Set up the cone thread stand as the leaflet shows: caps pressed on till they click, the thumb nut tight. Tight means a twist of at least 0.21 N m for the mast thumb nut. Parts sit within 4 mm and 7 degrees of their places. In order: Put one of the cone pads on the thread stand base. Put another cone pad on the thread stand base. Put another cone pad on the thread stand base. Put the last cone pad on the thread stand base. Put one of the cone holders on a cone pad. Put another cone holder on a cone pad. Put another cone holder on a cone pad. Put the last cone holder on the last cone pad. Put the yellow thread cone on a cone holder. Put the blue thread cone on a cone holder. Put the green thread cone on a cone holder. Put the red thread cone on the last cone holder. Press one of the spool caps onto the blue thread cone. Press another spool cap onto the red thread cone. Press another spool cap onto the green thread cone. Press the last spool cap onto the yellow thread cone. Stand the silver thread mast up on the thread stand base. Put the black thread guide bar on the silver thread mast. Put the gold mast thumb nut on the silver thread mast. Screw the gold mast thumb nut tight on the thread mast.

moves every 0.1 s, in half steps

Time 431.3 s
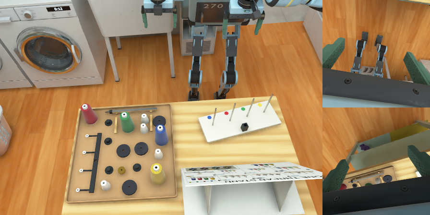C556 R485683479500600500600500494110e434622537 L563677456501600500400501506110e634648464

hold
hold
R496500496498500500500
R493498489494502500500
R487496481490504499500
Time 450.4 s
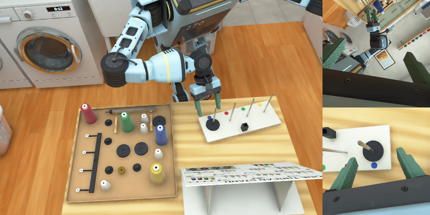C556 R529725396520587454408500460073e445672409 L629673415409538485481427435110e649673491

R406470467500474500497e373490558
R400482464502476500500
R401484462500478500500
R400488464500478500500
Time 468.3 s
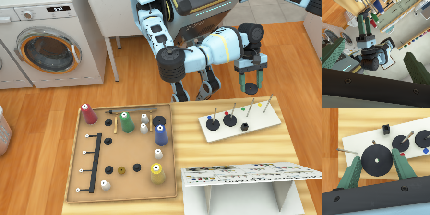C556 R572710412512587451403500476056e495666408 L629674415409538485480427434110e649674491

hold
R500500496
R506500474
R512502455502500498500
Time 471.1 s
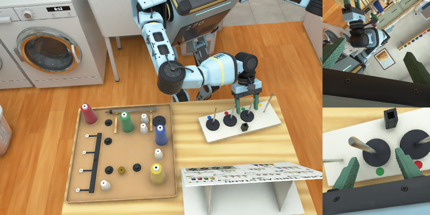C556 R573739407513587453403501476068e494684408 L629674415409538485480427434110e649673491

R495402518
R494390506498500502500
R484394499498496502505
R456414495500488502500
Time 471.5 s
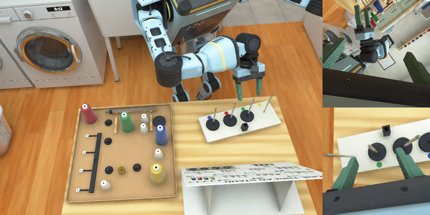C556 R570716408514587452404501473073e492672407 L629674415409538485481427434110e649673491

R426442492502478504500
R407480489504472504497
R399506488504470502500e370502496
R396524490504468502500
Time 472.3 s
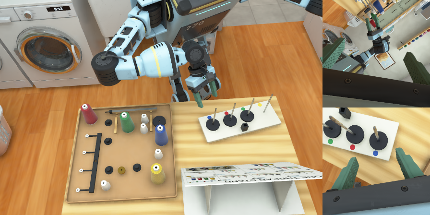C556 R527718404530588464425499434070e438673412 L629674415409538485481427434110e649673491

R394526492504468502500
R394524490504468502500
R396524490504468502500
R394526490504468502500
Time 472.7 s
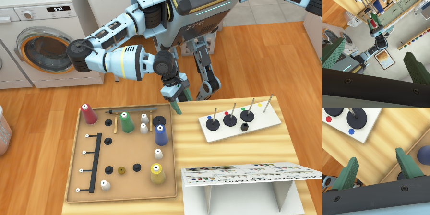C556 R504723402536590474443499418070e412675430 L629674415409538485481427434110e649673491

R394526492502468502500
R396530492502468502500
R404536493502468502500
R434546495502470502500
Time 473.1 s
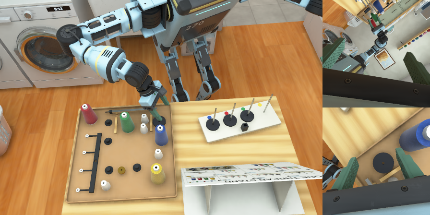C556 R483730400540590484464500407070e398673450 L629674415409538485481427434110e649673491

R466552499502476502500
R488536501
R498512500500496502500e500506498
R500500500e500506498
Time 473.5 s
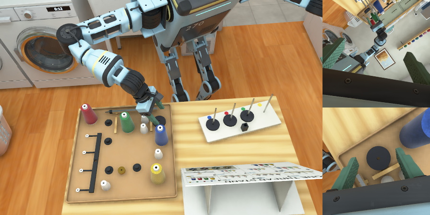C556 R480736400540591488472500404070e397673451 L629674415409538485480427434110e649673491

Re500504498
hold
hold
R500526500
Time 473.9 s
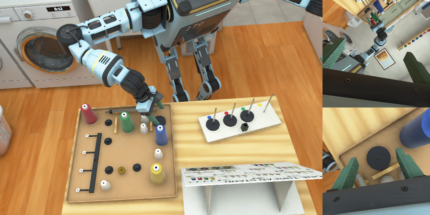C556 R480737400540591488472500404070e397674451 L629674415409538485480427434110e649674491

R500554502
R500562502
R500552500
R498530500
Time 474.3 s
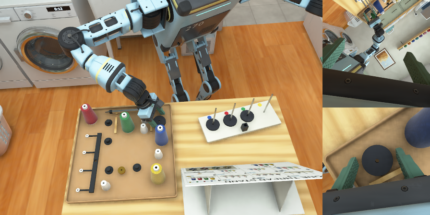C556 R480749400540591488472500404070e398675449 L629674415409538485480427434110e649674491

hold
hold
R500502500500500500460
R500502500500500500460
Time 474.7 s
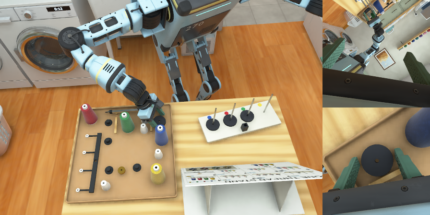C556 R480749400540591488472500404059e399675449 L629674415409538485480427434110e649674491

R500502500500500500460
R500502500500500500490
R500500500500500500490
R500486500500500500490
R500470500
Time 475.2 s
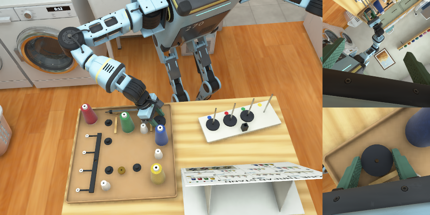C556 R480748400540591488472500404057e398675449 L629674415409538485480427434110e649674491

R500464500
R500470500
R500482498
hold
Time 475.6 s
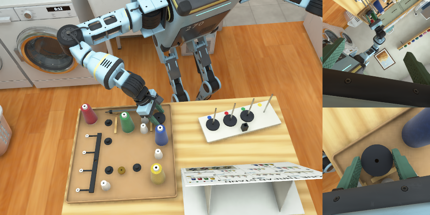C556 R480742400540591488472500404057e398674451 L629674415409538485480427434110e649674491

hold
hold
R528490504500506500500
R558482509500514500500
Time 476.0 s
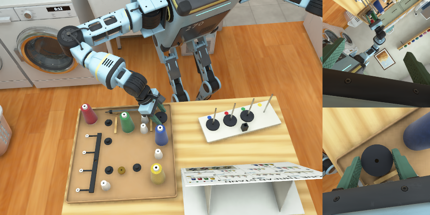C556 R484740401540591487469500405057e398674449 L629674415409538485480427434110e649674491

R581476510500522500500
R593474513498526500500e544508427
R599470514498526500500
R601468512498528500500
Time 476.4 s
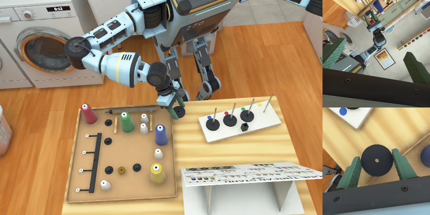C556 R504734403537591479452500413057e408676435 L629674415409538485480427434110e649673491

R601474516500528500500
R599472514500528500500
R599470514500528500500e609496420
R597470514500528500500e616492431
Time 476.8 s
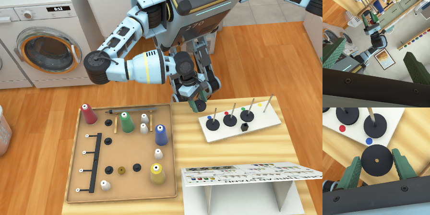C556 R526728406532591472435500424057e429677417 L629674415409538485480427434110e649673491

R599472514500528500500e627490440
R599472514500526500500e630488452
R599472516498526500500e633486464
R599470516498528498500e628484476
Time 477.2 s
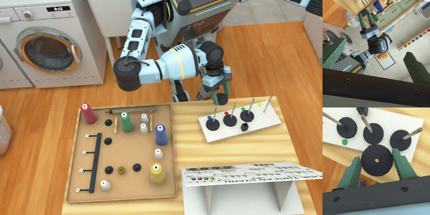C556 R548722410525591466421500439057e457674406 L629674415409538485480427434110e649673491

R599470514498528498500e627484488
R599470514498526500500e628482500
R599470516498526500500e627480512
R597472516500526500500e621478521
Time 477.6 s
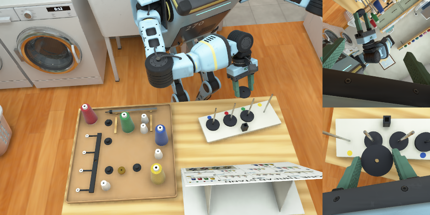C556 R569716413518591462410500457057e485670405 L629674415409538485480427434110e649673491

R597472516500526498500
R595472515498526498500
R581474512498522498500
R560482509498516498500
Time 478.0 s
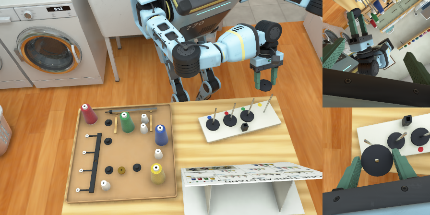C556 R588710416511591459404500474057e508666413 L629674415409538485481427434110e649673491

R532490504
R510496501500502500500
hold
hold
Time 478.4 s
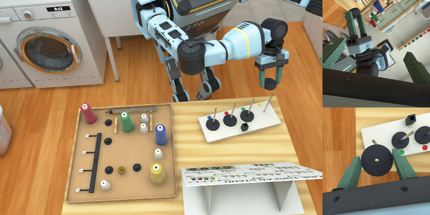C556 R590710416510591459403500476057e513666415 L629674415409538485480427434110e649673491

R506502476
R512504453502500498500
R512512453
R509518467502500498500
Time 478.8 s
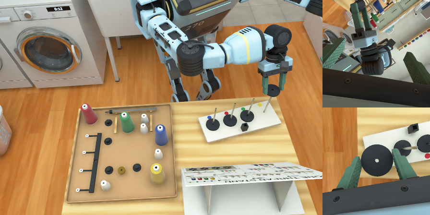C556 R593711408511591460403501476057e512667415 L629674415409538485480427434110e649673491

R505522484
R502526496
R500544500
R500564498
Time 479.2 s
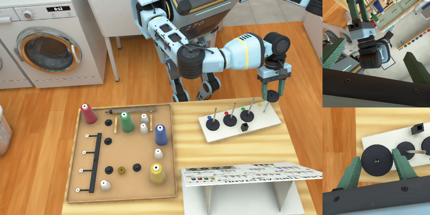C556 R593719407511591461403501476057e512670414 L629674415409538485480427434110e649673491

R500584498
R500592500
R500594500
R500578500
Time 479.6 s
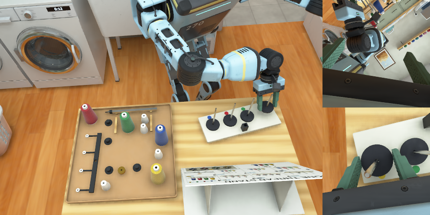C556 R593739407511591461403501476057e512681415 L629674415409538485480427434110e649673491

R500558500
R500538498
R500520500
hold
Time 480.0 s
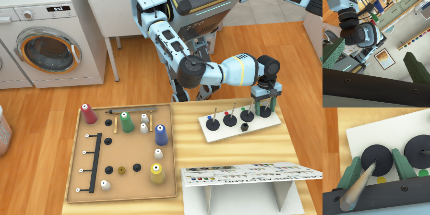C556 R593746407511591460403501476057e512686416 L629674415409538485480427434110e649673491

hold
hold
R500500500500500500514
R500500500500500500511
hold
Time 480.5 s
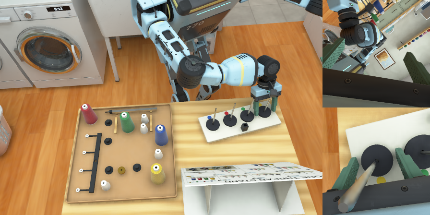C556 R593746407511591460403501476068e512686416 L629674415409538485480427434110e649673491

hold
R497488510
R492468527
R491440533e498464494
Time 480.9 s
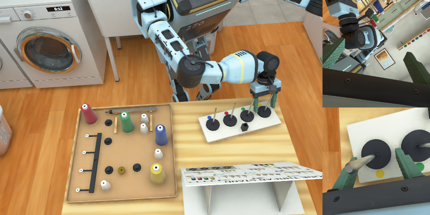C556 R592741411511591461403501476068e512685415 L629674415409538485480427434110e649673491

R494414526498500500500e500448494
R495398512
R494394502498500502500
R481402490498500502480
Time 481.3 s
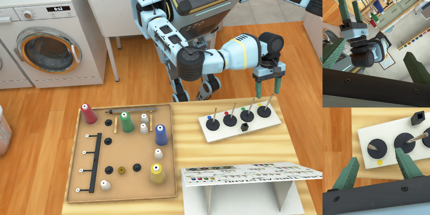C556 R591719413511590459403501476066e511673414 L629674415409538485480427434110e649673491

R458418477498502502500
R435442463
R415474455498500500500
R407500453
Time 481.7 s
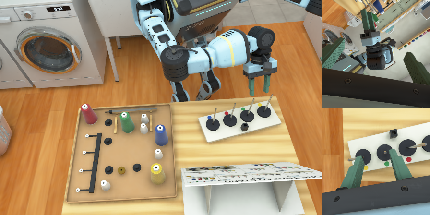C556 R575710405511590457403500476048e499667409 L629674415409538485481427434110e649673491

R406510450
R406512450
R406514450e395506488
R406512450498500500500e396504496
